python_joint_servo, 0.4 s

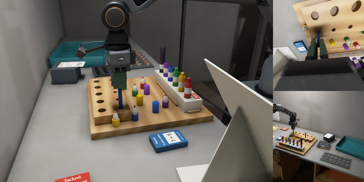R joints 6 35 89 0 56 -9, 567 -51 137, 0 0 -100, 6 -100 0, 11. Torso joints 464. Base. Camera 610 550 386, -14 -90 -42, -99 16 -2
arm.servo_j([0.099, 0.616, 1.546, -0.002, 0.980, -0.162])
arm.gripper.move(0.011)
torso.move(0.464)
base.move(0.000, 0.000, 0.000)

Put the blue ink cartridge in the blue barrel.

arm.servo_j([0.131, 0.493, 1.566, -0.002, 1.083, -0.196])
arm.gripper.move(0.000)
